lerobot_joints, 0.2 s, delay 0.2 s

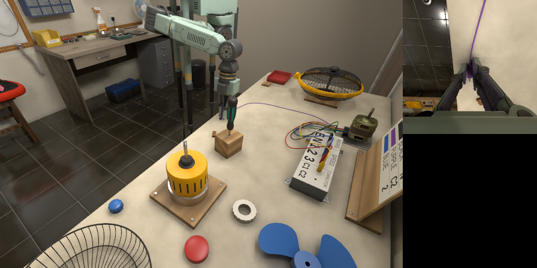R joints 80 108 -94 118 -81 79 -86, 640 -167 19, 5 -7 -100, 83 55 0, 11. Torso joints 604. Base. Camera 1274 -515 463, -74 29 -61, 37 93 -1
{"j1.pos": 79.6, "j2.pos": 107.5, "j3.pos": -94.2, "j4.pos": 118.2, "j5.pos": -81.5, "j6.pos": 78.6, "j7.pos": -86.1, "grip.pos": 9, "t1.pos": 604.5, "forward.pos": 0.0, "left.pos": 0.0, "turn_left.pos": 0.0}

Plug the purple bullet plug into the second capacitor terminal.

{"j1.pos": 80.0, "j2.pos": 104.8, "j3.pos": -89.0, "j4.pos": 109.6, "j5.pos": -70.6, "j6.pos": 79.6, "j7.pos": -83.7, "grip.pos": 0, "t1.pos": 604.4, "forward.pos": 0.0, "left.pos": -0.1, "turn_left.pos": 0.0}
